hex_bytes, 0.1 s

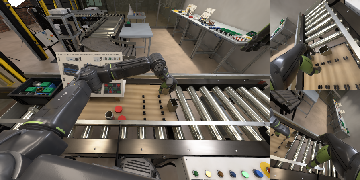R 355 121 244, 0 100 0, 18 0 98, 96, tips 15 -12 123, 21 106 124, 4 106 125, -13 107 122, -28 104 102. L 184 405 362, -6 100 0, -97 -6 -24, 34, tips 15 -13 124, 15 -80 125, 6 -43 75, -10 -40 66, -21 -39 59. Base. Head 10 47. Camera 556, 0 73 68, 100 0 0

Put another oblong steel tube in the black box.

80080080080080080000080080080080080080080080080080080080080080080085273E8898227FD874A6B800800800800800800800800800800800800800800800800800800800800
